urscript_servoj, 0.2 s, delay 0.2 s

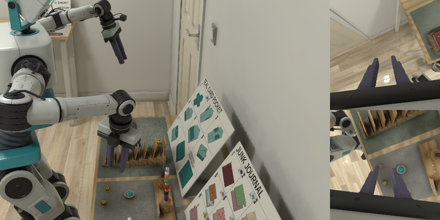R joints 63 112 -71 123 -74 80 -31, 248 -447 106, -5 18 -98, 65 -74 -17, 36. L joints 86 49 -68 107 -98 93 20, 512 202 211, 30 -13 -95, -58 -81 -8, 36. Torso joints 340. Base. Camera -60 -1413 865, 39 79 -48, 90 -43 2
servoj([1.0982, 1.9478, -1.2442, 2.1386, -1.2978, 1.3924, -0.5352]) # right
rq_move(184) # right
servoj([1.4971, 0.8568, -1.1794, 1.8695, -1.7074, 1.6302, 0.3459]) # left
rq_move(183) # left
set_torso([0.340])
set_base([0.000, 0.000, 0.0000])

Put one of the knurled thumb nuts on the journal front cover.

servoj([1.0476, 2.1732, -1.4303, 2.2795, -1.5275, 1.1564, -0.5717]) # right
servoj([1.5058, 0.9144, -1.1379, 1.7938, -1.6741, 1.6320, 0.4084]) # left
